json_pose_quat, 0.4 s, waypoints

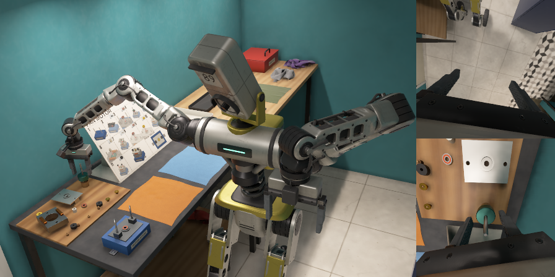R 117 -708 80, 1 0 -100, 32 -95 0, 58. L 364 270 335, 0 0 -100, 0 100 0, 110. Base. Camera 1102 480 970, -76 -44 -47, -47 88 -7
{"right": {"position": [0.117, -0.708, 0.080], "rotation": [0.001, -0.987, -0.160, -0.003], "gripper": 0.058}, "left": {"position": [0.364, 0.270, 0.335], "rotation": [0.001, 0.000, 1.000, 0.000], "gripper": 0.110}, "base": [0.000, 0.000, 0.000]}

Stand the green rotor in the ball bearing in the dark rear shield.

{"right": {"position": [0.116, -0.708, 0.064], "rotation": [-0.002, -0.987, -0.160, 0.001], "gripper": 0.055}, "base": [-0.001, 0.000, 0.000]}
